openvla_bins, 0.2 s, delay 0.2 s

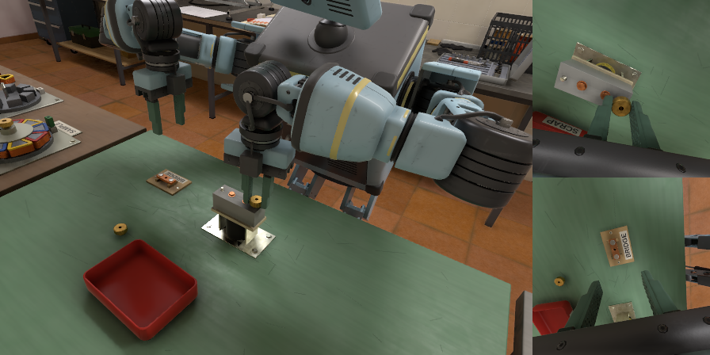R -211 -117 741, -6 83 55, 56 -43 71, 54. L -18 38 626, -7 82 57, 93 26 -27, 25. Base. Camera 502, 6 -82 -57

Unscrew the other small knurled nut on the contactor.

128 128 128 128 128 128 126 128 128 128 132 60 81 39 128 128 128
